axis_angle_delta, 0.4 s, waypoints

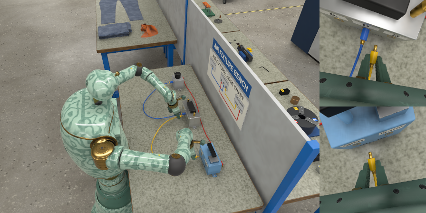R 515 -121 75, 29 -3 -96, -9 -100 0, 15. L 515 230 68, 29 1 -96, 7 -100 1, 14. Base. Camera 186 -908 1281, 13 72 -69, 98 -20 -3

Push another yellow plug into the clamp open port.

right position: 0.4 2.7 -1.5; rotation: 0.04 -0.05 1.00 4.2; gripper: 0.0
left position: 0.6 -3.0 -1.0; rotation: -0.01 -0.03 -1.00 4.0; gripper: 0.0
base: 0.0 0.0 0.0
